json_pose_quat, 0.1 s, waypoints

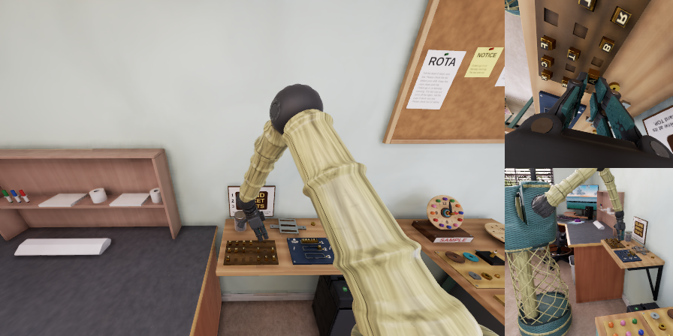R 739 -240 70, -9 -34 -94, 99 -16 -3, 17. Base. Camera 140 -22 728, 88 -24 -41, -26 -96 0
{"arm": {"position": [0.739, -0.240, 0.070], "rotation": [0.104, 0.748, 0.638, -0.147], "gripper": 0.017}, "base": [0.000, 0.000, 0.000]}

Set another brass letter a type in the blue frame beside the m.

{"arm": {"position": [0.731, -0.279, 0.087], "rotation": [0.047, 0.599, 0.791, -0.116], "gripper": 0.009}, "base": [0.000, 0.000, 0.001]}
